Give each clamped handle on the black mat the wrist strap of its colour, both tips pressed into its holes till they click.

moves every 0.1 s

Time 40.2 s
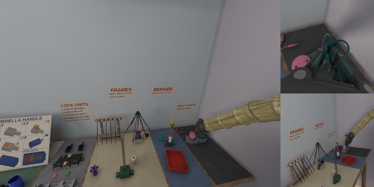C519 R633652422541571557582499442020e621526303

R500499500
R499494499
R498495498
R496494497
R493491495e496489496
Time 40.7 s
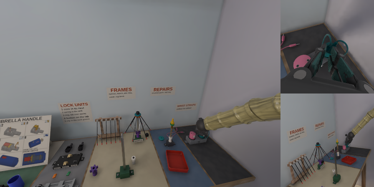C519 R632649421541571557582499442017e620525302

R484482495501497500500e495483492
R474476498502494500500e495482490
R467480510503491500500e493490497
R465487524504489499508
R466496534503489499500
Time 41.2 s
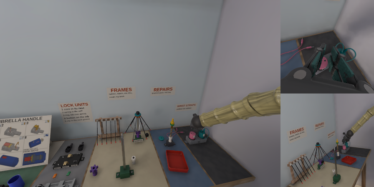C519 R617640426533568565589500455026e617519301

R468502538503490499500
R472505540504490499500
R474510541504491499500
R477515541504491499500e490531524
R478520540504491499500e492535523
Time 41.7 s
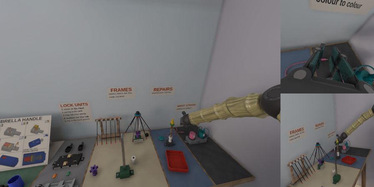C519 R602645447522564574596501470025e610531312

R481524537505491499500e499541521
R484529532505491498500
R489530523505491498500
R494528515504492499500
R498520507
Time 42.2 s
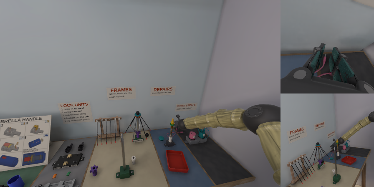C519 R595660460512558580599500485025e611552321

R500513502502498500500
R500506500
hold
hold
hold
hold
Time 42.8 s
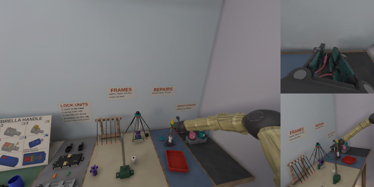C519 R595662461511557581599500486025e614557321

R501500500
hold
hold
hold
R502503502500501500496
R504507503
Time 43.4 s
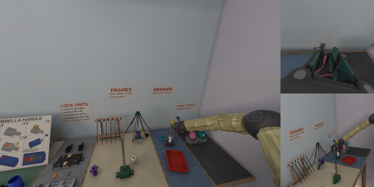C519 R596663461512557581599500485021e614557321

R503513503
R502516502
R501515501
R501512500500500499500
R500509499
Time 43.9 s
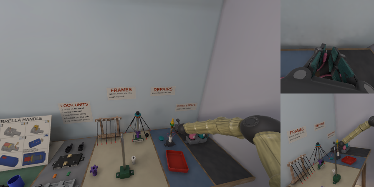C519 R597671462512557581599500485021e614564322

R500505500
hold
R500501500500500500479
hold
hold
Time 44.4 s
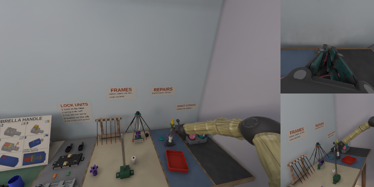C519 R597672462512557581599500485011e614565323

hold
hold
hold
R500494500499499498500
R499487499498497496500
R498484499497493492500
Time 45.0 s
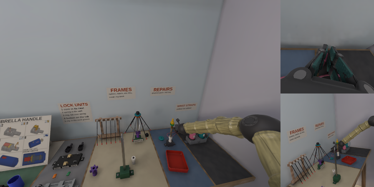C519 R597669462512558581599497487010e613562322

R496486498496489488500
R497488498496487486500e477474504
R498489497495487486500e477475503
R498488496495488486500e480478502
R498488495496488486500e482479501
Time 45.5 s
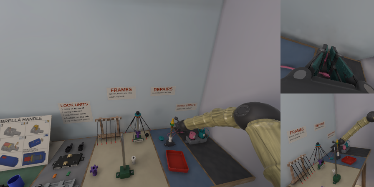C519 R596662460509561579596473511010e604550323

R498490495496487486500e484481500
R498491494496486486500e486483499
R499491493496486486500e488484498
R500489493497487487500e491484497
R499491492497487487500e493485497
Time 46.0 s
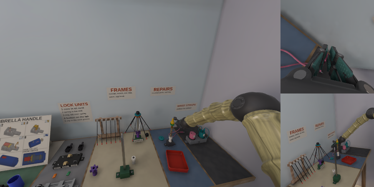C519 R595657457505564577580451535010e597540322

R499492492497486487500
R500492492497486487500
R500491491497486487500
R500491490497486487500
R501492490497486487500
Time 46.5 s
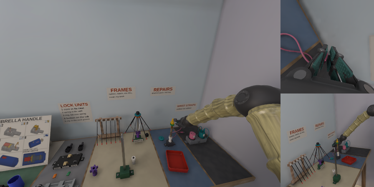C519 R595653452501567574554437556010e597534320

R501493489497486487500
R502494489498486487500
R502494489498485488500
R502493488498485488500
R503493488498485488500
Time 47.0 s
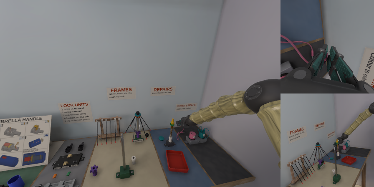C519 R597649446498570572521430568010e600528316

R502494488498485487500
R503495488498485488500
R504494488499485488500
R504495487499485488500
R504495487499485488500
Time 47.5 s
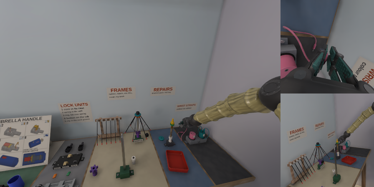C519 R599647439494572569485431571010e605524311

R503495488499485489500
R504496487499484488500
R505496487499485488500
R505496487499485489500
R505496488499484489500
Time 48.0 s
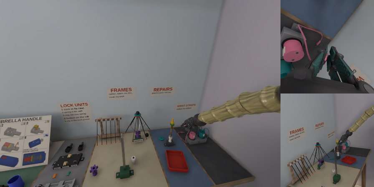C519 R601645432491575566451439562010e612521305

R505496488500484489500
R506497488500484489500
R505497488500484489500
R506497489500484489500
R506498489500484490500
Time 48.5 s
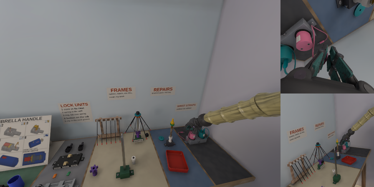C519 R604643426487577563423452543010e622521299

R506498489500484490500
R506498489501484490500
R506498490501484490500
R506499490501484490500
R506500491501484490500
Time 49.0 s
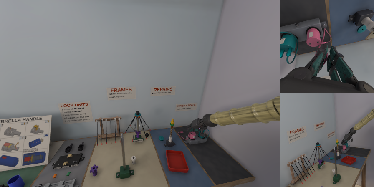C519 R608642421483579559407468517010e632523292

R506500491501483490500
R506500492501483490500e524515486
R506500492501483490500
R506500493502483491500
R506500494502484491500
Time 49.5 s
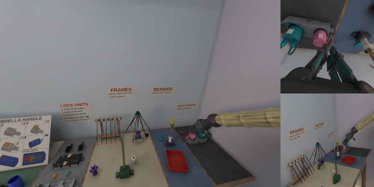C519 R611642416480581555402486485010e644530285

R505501495502485492500
R504501496502487493500
R503501496501489494500
R502501497501491495500
R501500499501494497500
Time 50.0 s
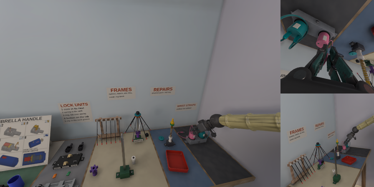C519 R614643414477582553407498463010e651536281

R500500500501497498500
R500500499
R499500499500499500500
hold
hold
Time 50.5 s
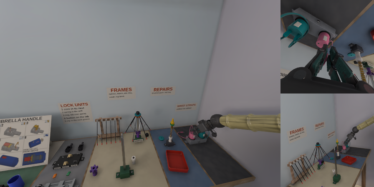C519 R614643414477582552409500459010e652538281

R506500502
R511500503
R517503505
R519505506
R515505505
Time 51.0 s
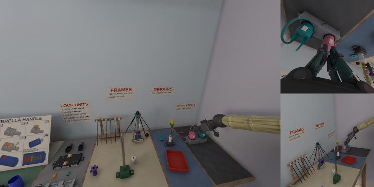C519 R620644416476582552409500459010e654542280

R508505503
R502505502
R499506503
R499507502
R500508500499501499500
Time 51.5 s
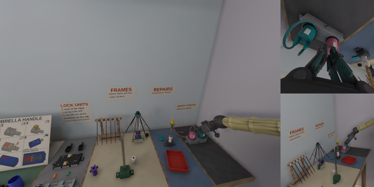C519 R622647417476582553409500459010e655545281

R500506499
hold
hold
hold
R500506500
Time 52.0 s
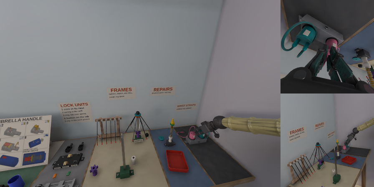C519 R622648417477582552408500460010e654545282

R500509500
R500512500499500499500
R500512500498500499500
R500514500e500508504
R500515500e500508505
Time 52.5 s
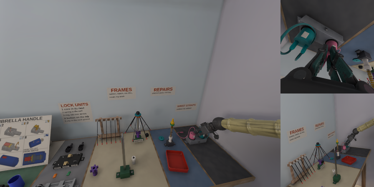C519 R623651418478582553408501460010e655547283

R500513500e498505505
R500514499497500499500
hold
hold
R500509500497500500500
R500504500498500500500
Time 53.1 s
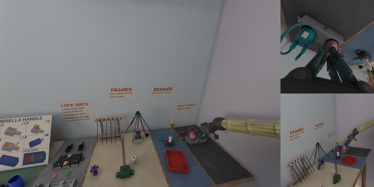C519 R623651418477582553408500460010e655547283

R500501500499500500500
R500498500
R500498500500500500500
hold
hold
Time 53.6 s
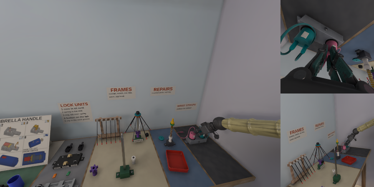C519 R622651417477582552408500460010e655547282

R500499500500500500510
R500500500
hold
R500499499
R501493496
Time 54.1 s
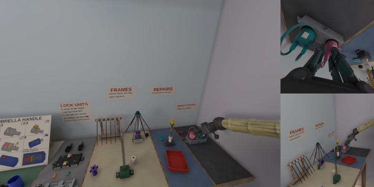C519 R623651417477582552408500460020e655547282

R502487493
R502481491498503501500
R501478490496506503500
R499479493494510506500
R498483496492513507505
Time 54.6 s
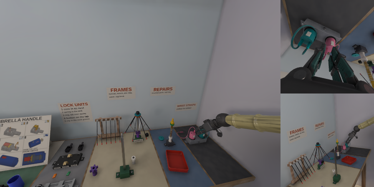C519 R624641413477583551405494468020e655539278

R497487500491514507500
R496488503491515507500
R494490504491515507500e486489511
R493491506491515506500
R493493508491516506500
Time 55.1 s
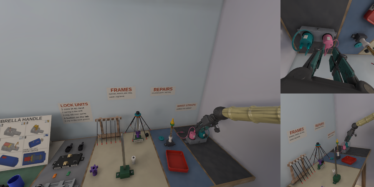C519 R621635414480588542402478498025e647531283

R492495510491515506500
R492496511491515506500
R491499512492516505500
R491500514492516504500
R490501515492516504500
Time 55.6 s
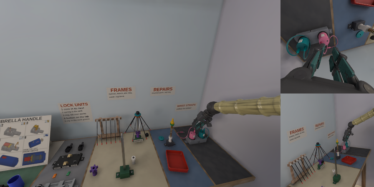C519 R617633421482592533409471530025e635528293

R490503515492516504500
R490504516492516504500e479506522
R490505517492517504500
R490508518492517503500
R490510518493517503500
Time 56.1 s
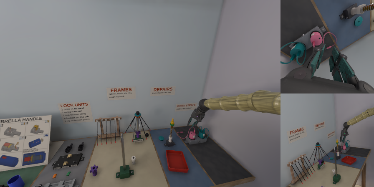C519 R612636429484596524425472560025e622532305

R490510518493517503500
R491512517493517502500
R491513517493517501500
R491515517493517501500
R492515516493517501500
